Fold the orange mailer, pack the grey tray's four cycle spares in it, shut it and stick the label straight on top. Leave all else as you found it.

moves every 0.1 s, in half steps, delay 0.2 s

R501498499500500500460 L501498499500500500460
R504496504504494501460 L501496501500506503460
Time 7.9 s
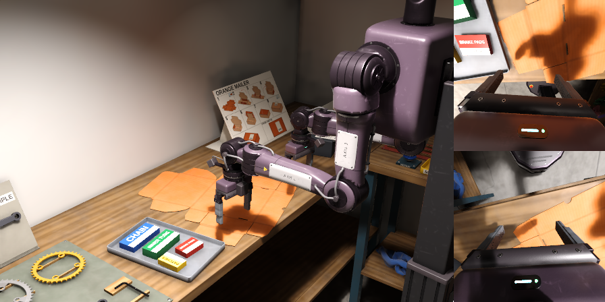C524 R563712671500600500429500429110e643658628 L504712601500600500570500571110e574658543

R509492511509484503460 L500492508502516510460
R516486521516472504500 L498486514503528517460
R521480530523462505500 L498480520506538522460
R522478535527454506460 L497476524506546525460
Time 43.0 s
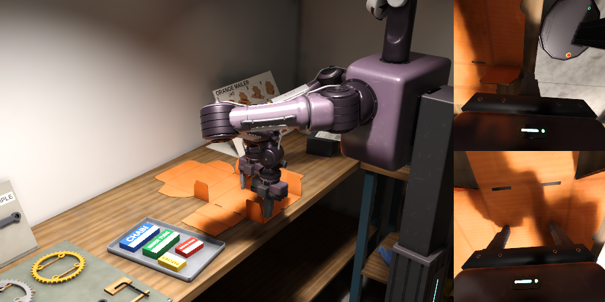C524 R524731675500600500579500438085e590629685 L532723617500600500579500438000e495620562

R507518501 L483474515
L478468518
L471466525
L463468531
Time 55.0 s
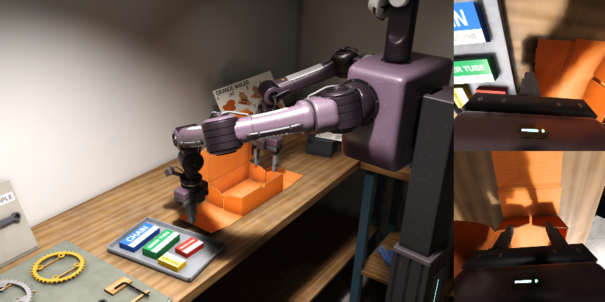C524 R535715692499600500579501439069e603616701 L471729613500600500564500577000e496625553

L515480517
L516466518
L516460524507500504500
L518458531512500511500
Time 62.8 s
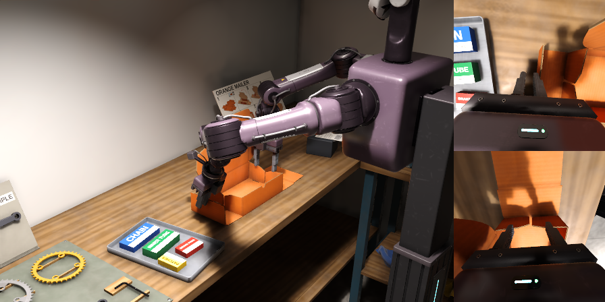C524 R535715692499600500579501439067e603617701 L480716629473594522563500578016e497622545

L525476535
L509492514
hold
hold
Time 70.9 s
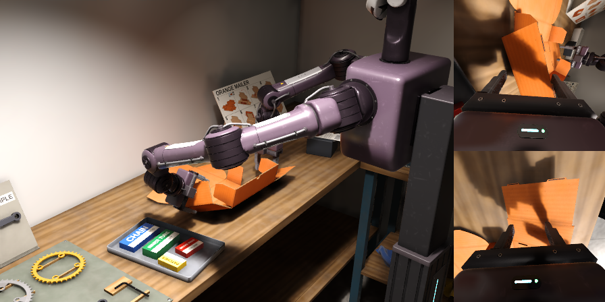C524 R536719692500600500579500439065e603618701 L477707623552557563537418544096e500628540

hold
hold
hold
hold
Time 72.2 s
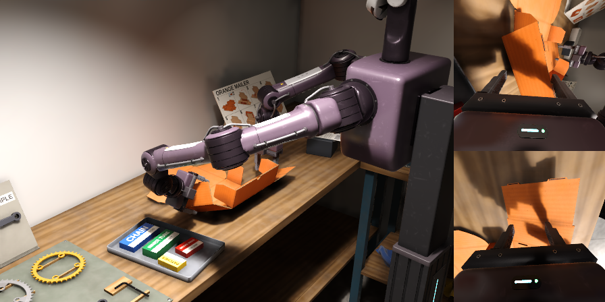C524 R536722692500600500579500439065e602621700 L478705622552557563536418545096e500627538

R503536500 L498468493498522531500
R506526500 L501466496496530543500
R504516501 L509468503496534545500
R504510501 L513474510497536544500e495472506
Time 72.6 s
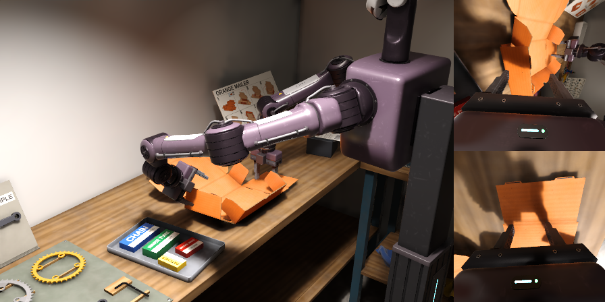C524 R536730692500600500579500439065e600625698 L476699620548567556556427539086e500621536

R507510507 L520480519496540540500
R513510515 L525484526493544537500
R519510529 L529488533491544536500
R525510540 L531488537491544536500
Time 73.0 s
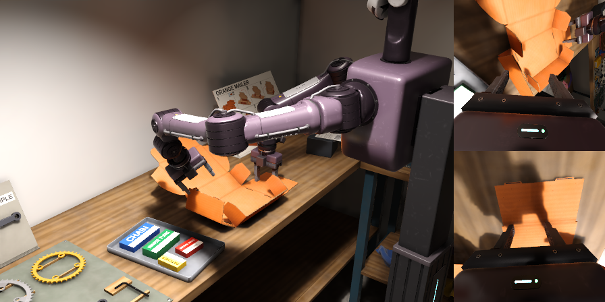C524 R536731692500600500579500439064e601625698 L479693623538583541585452519086e499616538

R530510547 L532488539493544534500
R533510547 L532490539493544534500
R532510544 L537496543491542533500e488480560
R530510542 L543502551491540527500e489470572
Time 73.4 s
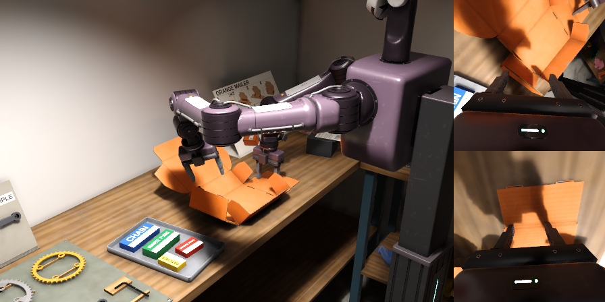C524 R539731700500600500579500439065e605624701 L486691631525594525597477490086e496613547

R524510533 L551512562489538520500e493468592
R519510523 L557520568488536519500e500474608
R513510515 L559524569488534516500e509484613
L560528568489534514500e522482620
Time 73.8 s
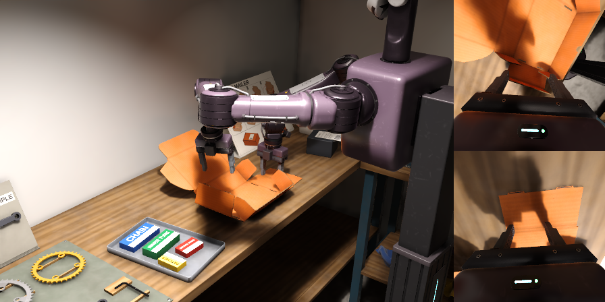C524 R543731706500600500579500439065e608624704 L495693643512599512592494461086e495607567

L551538559489530514500e527488608
L540546548490526513500
L528558532
L518568519499504501500
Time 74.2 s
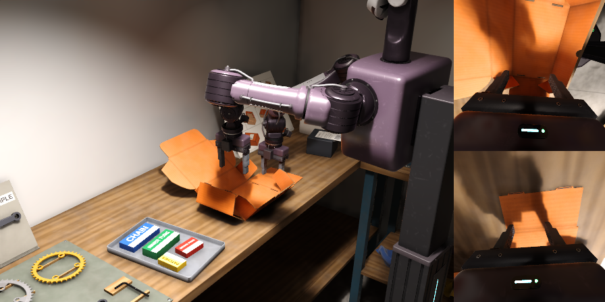C524 R543731707500600499579500439065e608624704 L507701657502600501580499440086e500605590

L510576510
L507580507
L506582505
L507576504
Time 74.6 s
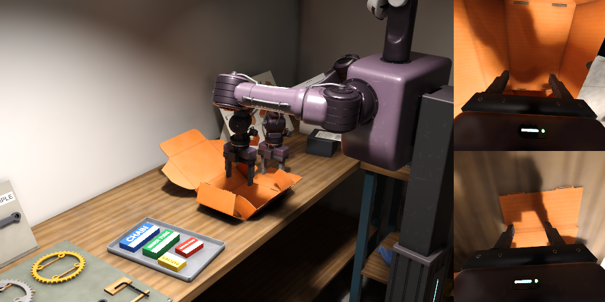C524 R543731707500600500579500439065e608624704 L510717661500600499577499436086e503615597

L506552503
L501528501
L501516501
L501518499
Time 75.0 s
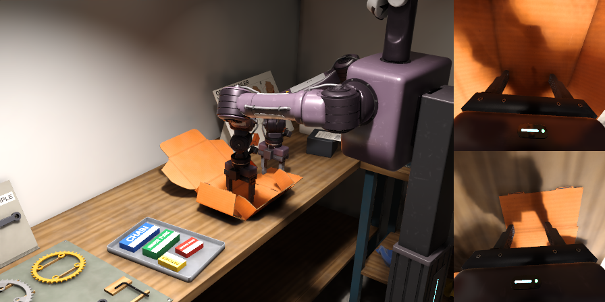C524 R543731707500600500579500439065e608624704 L511731662500600500577500436085e505622600

L501520499500500500500
hold
hold
R506472505501500499460
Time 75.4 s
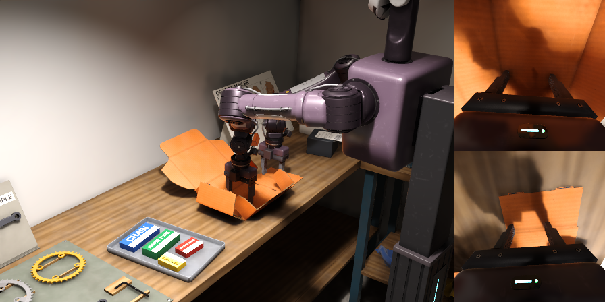C524 R543731707499600500579500439064e607624703 L511731662500600500577500436085e506622600

R500438508501502499460
R480426506502516504460
R469438504502532507500
R458450504500544508500e489482495
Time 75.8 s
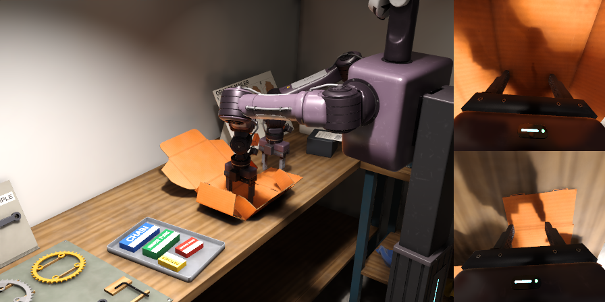C524 R543723709500600500577501437065e609619705 L511731662500600500577500436085e506622600

R451460506502554510460
R448464503502558510460
R449464504502558510472
R449464504500558511500
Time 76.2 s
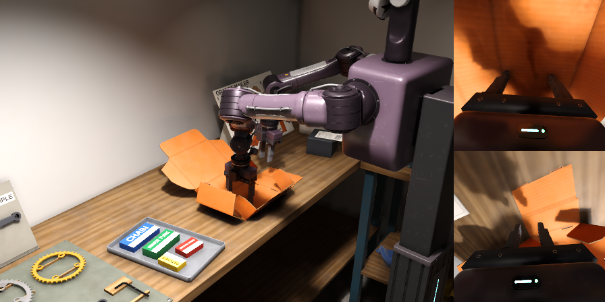C524 R533712709493600503549506413024e606616704 L511731662500600500577500436085e506622600

R452468504502558513500
R453480503500558511500
R455490501499558513500
R458502498498558514500
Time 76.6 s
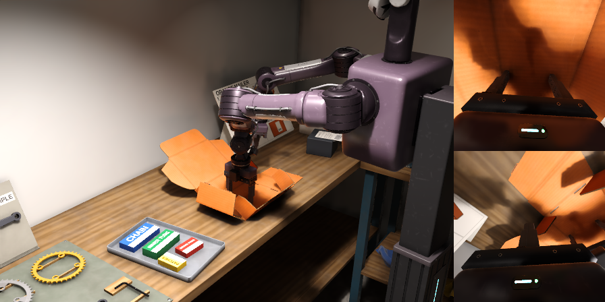C524 R522704710487599509505509401000e601617700 L511731662500600500577500436085e506622600

R459510497496558516500
R463516495496556516500
R469520495496552516500
R483530492498538511500e490522485
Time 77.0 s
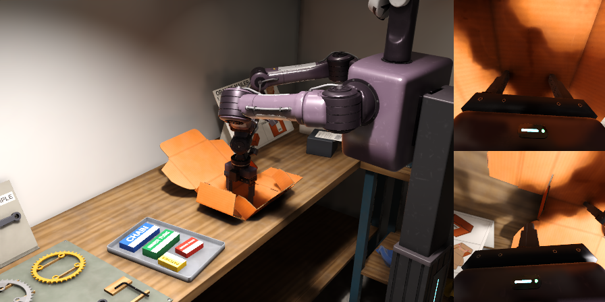C524 R512705710481597514460505408000e596622695 L511731662500600500577500436085e506622600

R498534487499520507500e497518494
R511526486
R521514487
R525502485
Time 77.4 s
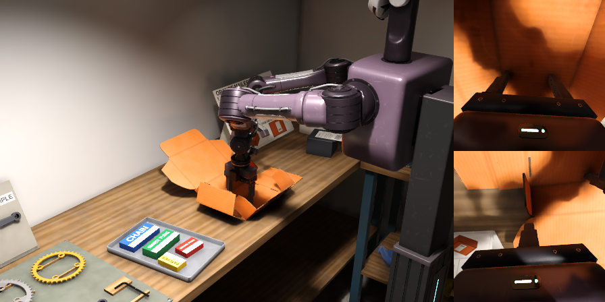C524 R510712707478596517439500421000e597626694 L511731662500600500577500436085e506622600

R529494481501500501500
R537492475503500503500
R543494469503500503500
R546502469503500503500
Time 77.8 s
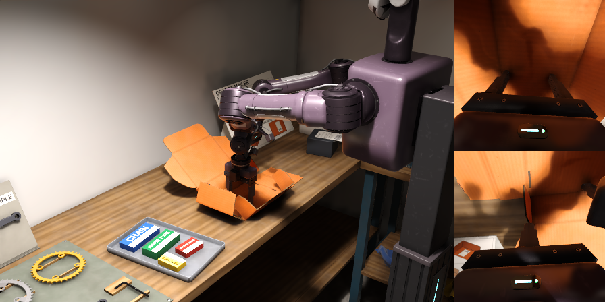C524 R515711703476595518439500421000e604626700 L511731662500600500577500436085e506622600

R546512469e533506520
R540518472501500501500e529508516
R532520475503500503500e523512511
R519518485e510508504
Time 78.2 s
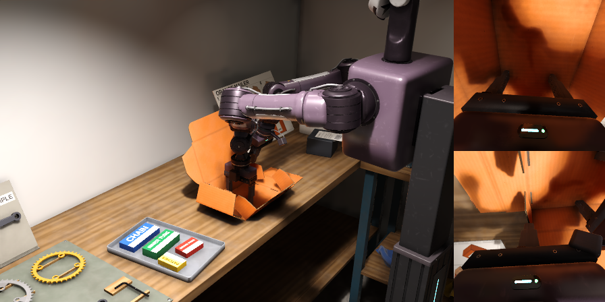C524 R525712696474594520439500421000e612628705 L511731662500600500577500436085e506622600

R507514496
R501510501
hold
hold
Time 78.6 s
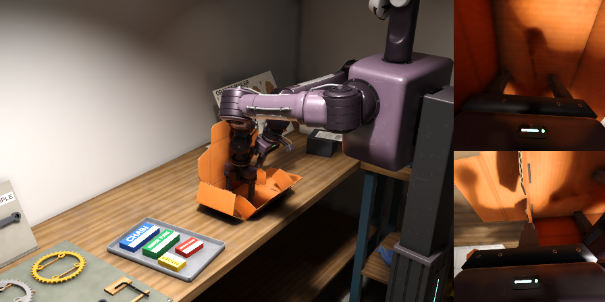C524 R528714693472594522439500421000e613629706 L511731662500600500577500436085e506622600

R500516503 L504502496500498500500
R500522503 L505482491
R500522503 L508450486501496499500
L509426476501494499500
L511430450500494500500
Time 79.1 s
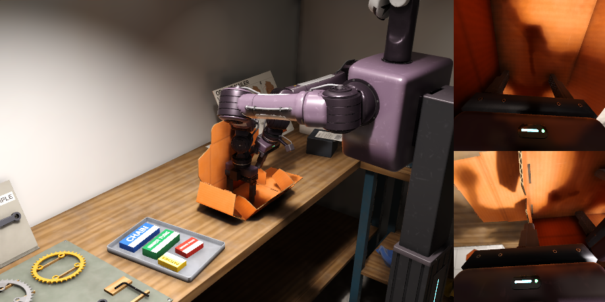C524 R528714693473594521439500421000e613629706 L512726661500600500578500438086e503620597

L516440430
L516446419e474462426
L513454416
L496472422
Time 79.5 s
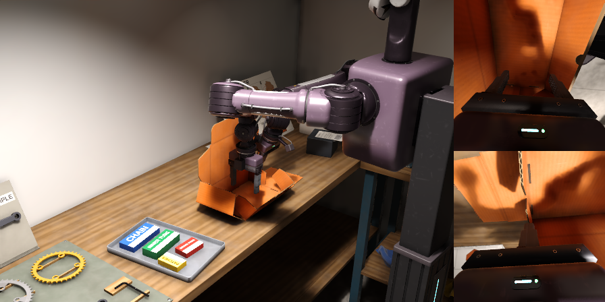C524 R528714693473594521439500421000e613629706 L515712646500600501580501440086e497611582

L477492434
L465510453
L464520474
L465520500
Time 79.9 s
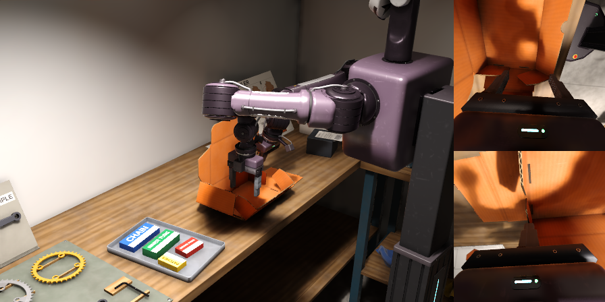C524 R528714693473594522439501421000e613629706 L511709632500600501580501440086e495609567

L465516519
L464514529
L461518529
L464524527
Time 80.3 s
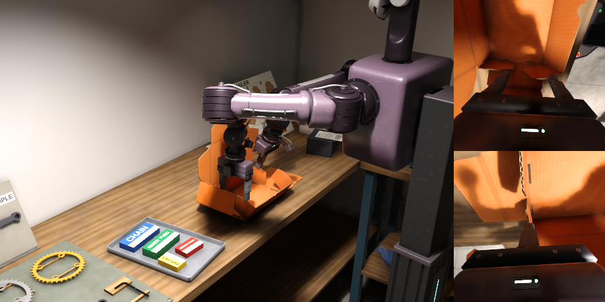C524 R528714693473594522439501421000e613629706 L503712634500600500580500440086e495611569

L472528521e501506528
L486526512e502504521
L499524501e500510508
hold
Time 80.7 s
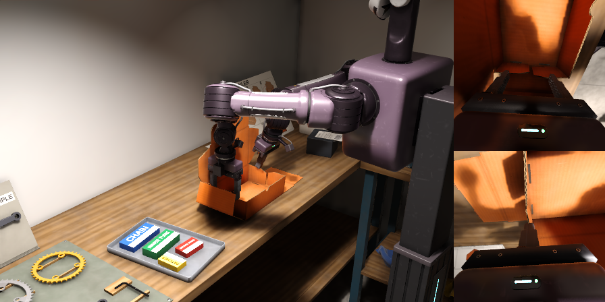C524 R528714693473594521439501421000e613629706 L497714639501600500580499440083e495611574

L501522499
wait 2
R507494504 L501524499
R517470508497500497500 L501526499
R537468522488500486500
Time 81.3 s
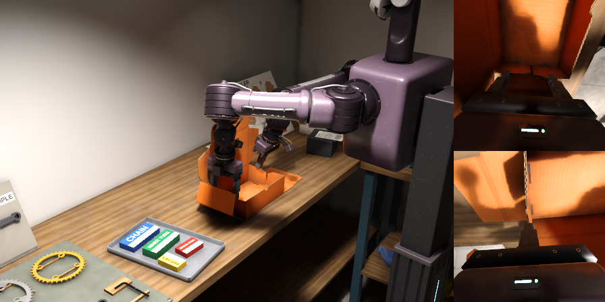C524 R529714693473594522439500421000e614629706 L497714639500600500580500440083e495611574

R563488535478498471500e517476514
R579512547472498465500e513470512
R584528557474500467500e503472508
R573536563484500476500e514480508
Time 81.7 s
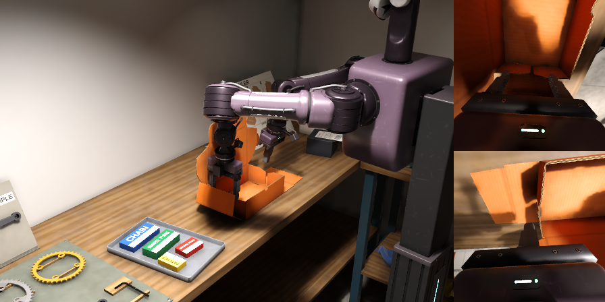C524 R540710699487599510440500420000e618624709 L497714639499600501580501440085e495611573

R561540566
R556544569
R551548565
R531552540
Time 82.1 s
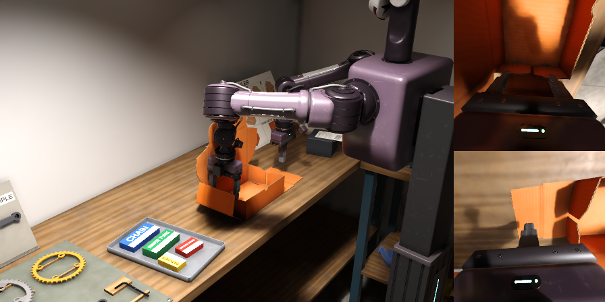C524 R556719713501600500440500420000e624623712 L497714639499600501580501440085e495611573

R510554515
R499542501
R497526497
R493514490
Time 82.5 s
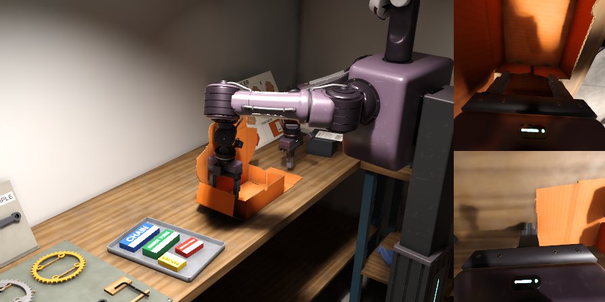C524 R561730721501600500440500420000e626628712 L497714639499600501580501440084e495611573

R488504486
R484506482
R485504481
R488502483
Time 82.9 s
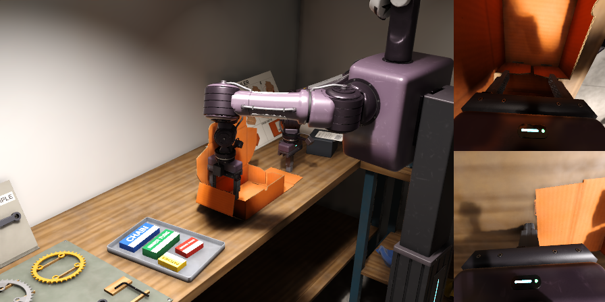C524 R561732720501600501440501420000e624629711 L497714639499600501580502440084e495611573

R494498492e497494500
R494492492e499488501
R493484490
R491476489
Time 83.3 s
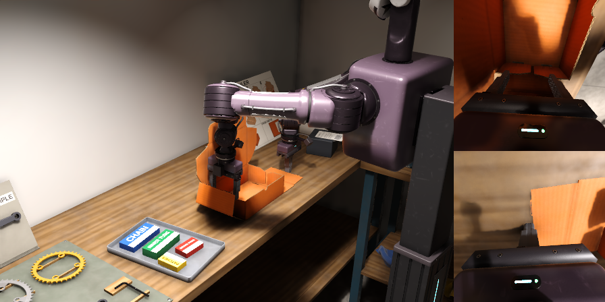C524 R560732719501600501440501420000e624627711 L497714639498600501580502440084e495611573

R488468486
R484462482
R482460478
R478464474
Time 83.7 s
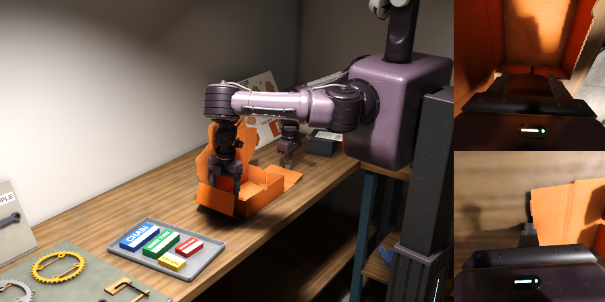C524 R559726718501600501440502420000e624625712 L497714639498600501580502440084e495611573

R481474477
R502502504
R521532530
R518552528
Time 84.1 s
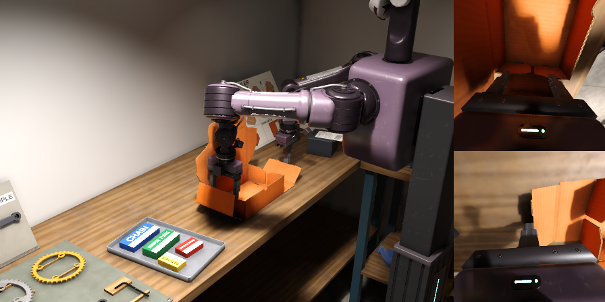C524 R557720715501600501440501420000e625623712 L497714640498600502580502440084e495611573

R507556510
R494536492
R487508485
R487484485
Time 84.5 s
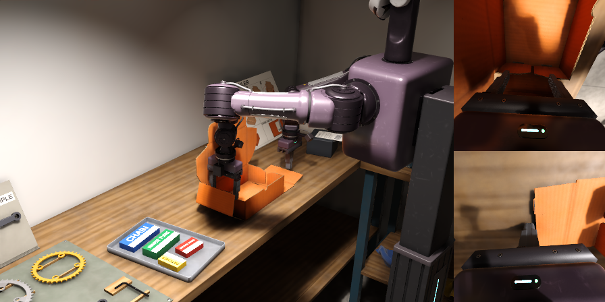C524 R560731720501600500440500420000e625628711 L497714640498600502580502440084e495611573

R488468483
R484460479e493480502
R481458474e492480500
R476462467e490482499
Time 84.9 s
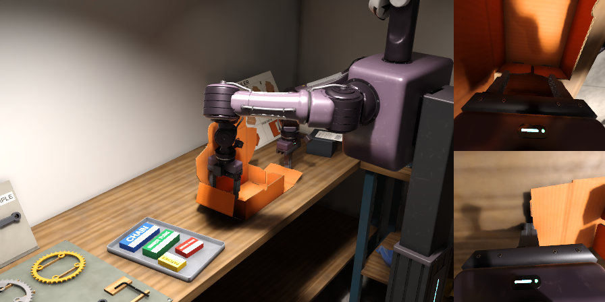C524 R559727718501600501440501420000e624625712 L497714640498600501580502440084e495611573

R472470463
R468482456
R465494453494500503500
R472502460476500516500
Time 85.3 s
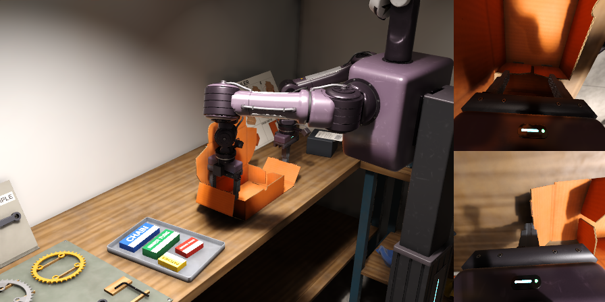C524 R554718712501600501440501420000e621622711 L497714640498600501580502440084e495611573

R481504471457500531500
R490506485447500538500
R494506492445500541500
R496504496446500543500
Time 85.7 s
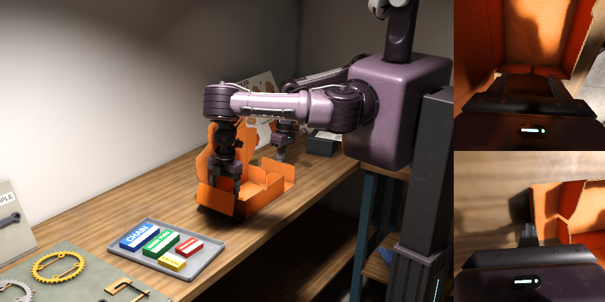C524 R549719704485597479441474423000e631628713 L497714640498600502580502440084e495611573

R496502496450500538500
R497500497468500525500
hold
hold
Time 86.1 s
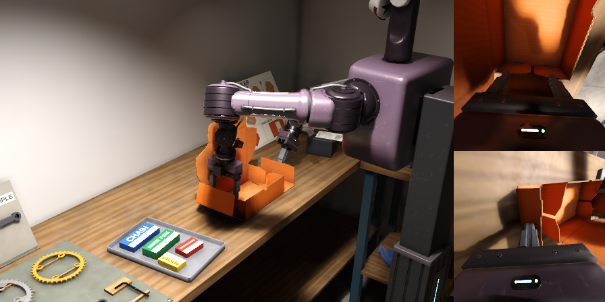C524 R549720704460574446455433441000e639635713 L497714640498600502580502440084e495611573

hold
R497502497500500500540
R497502497500500500540
R497500497500500500540
R497500497500500500540
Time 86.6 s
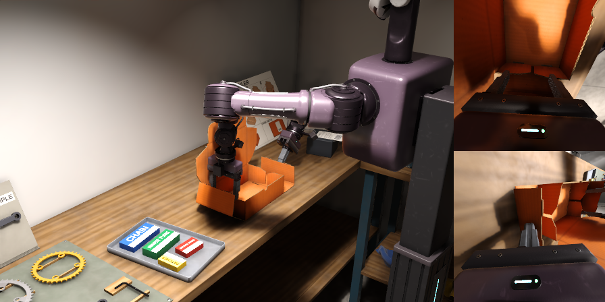C524 R548719704458572445457430443000e639636713 L497714640498600502580502440084e495611573

R499500499500500500540
R499502499501500499538
hold
hold
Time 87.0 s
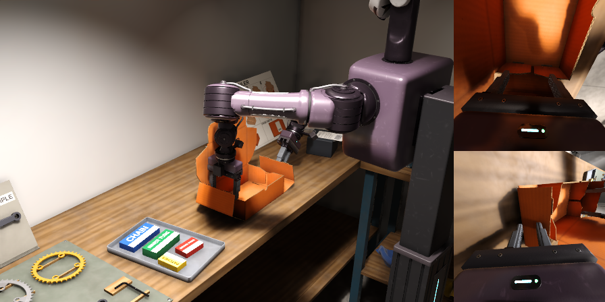C524 R549719704458572445457431442043e639636713 L497714640498600502580502440084e495611573

hold
hold
R497500497
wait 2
R494502489475500518500
R490504482453500535500
R490506482450502538500
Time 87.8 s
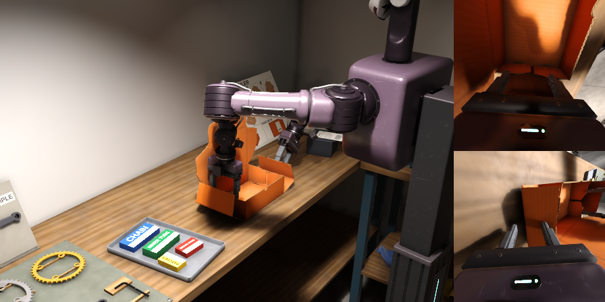C524 R548719703457570443458428444052e639638712 L497714639498600501580502440084e495611573

R487500479456502532500
R476488467478500518500
R468476456503500500500
R469476460521500484500
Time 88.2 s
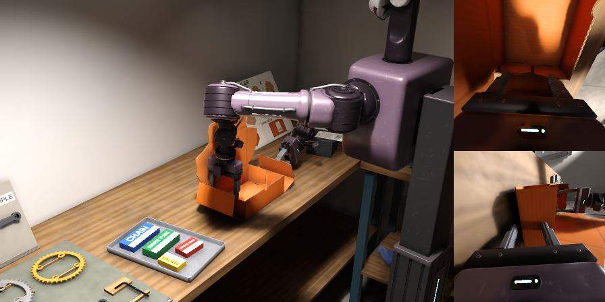C524 R546720700443534425479406473052e633646707 L497714639498600501580502440084e495611573

R472484460533498474500e522476515
R470490458539498470500
R470494458539498470500
R470500458540500469500
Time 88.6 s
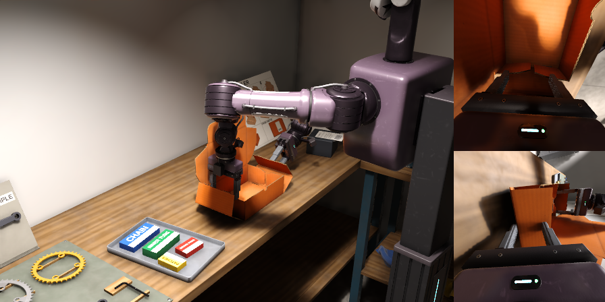C524 R542714695449555434466416457052e639641710 L497714640498600501580502440084e495611573

R470506458541500468500
R472514460541498468500
R475520463544498468500
R476526464546500466500
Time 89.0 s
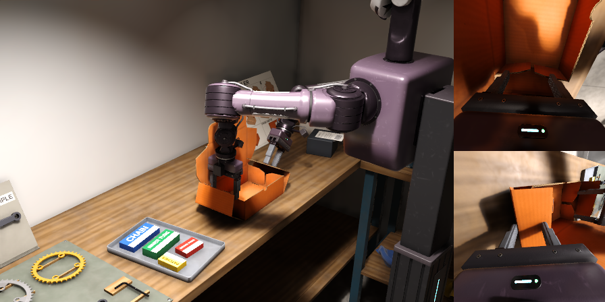C524 R537712688466583456449444434052e629634711 L497714640499600502580502440084e495611573

R479514475544500468500e393468456
R490516488536500474500
R497522497528500482500
R497528503525500491500
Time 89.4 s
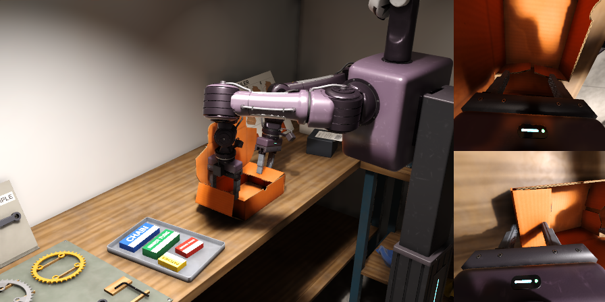C524 R532716682489598486441482422052e608629702 L497714640499600502580502440084e495611573

R496530504524500501500
R495530506523500511500
R493528507517502516500
R497518506509502511500
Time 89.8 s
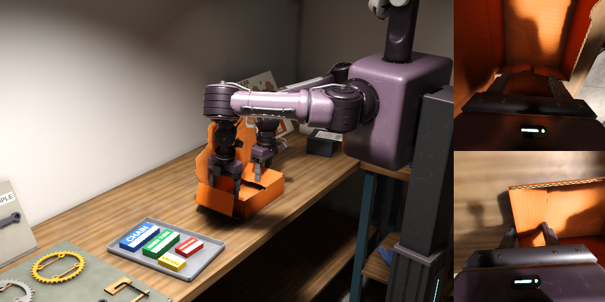C524 R531722682493600504440499420052e604631699 L497714640499600502580502440084e495611573

hold
hold
hold
hold
